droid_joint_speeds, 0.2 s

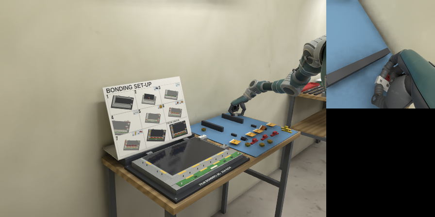R joints -25 52 60 36 82 -60 -69, 148 -776 16, 0 1 -100, 93 -36 -1, 4, tips 18 33 106, 18 60 108, 7 44 63, -10 42 57, -22 42 51. Torso joints 783. Base. Camera 693 796 565, -5 -95 -30, -100 5 1

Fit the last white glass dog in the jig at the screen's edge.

[-0.55, -0.13, 0.30, 0.95, 0.03, -0.38, 0.38, 1.00, 0.000, 0.000, 0.000, 0.000, 0.000, 0.000, 0.000, 0.000, 0.000, 0.000, 0.000, 0.000, 0.000, 0.000, 0.000, 0.000, 0.000, 0.000, 0.00]
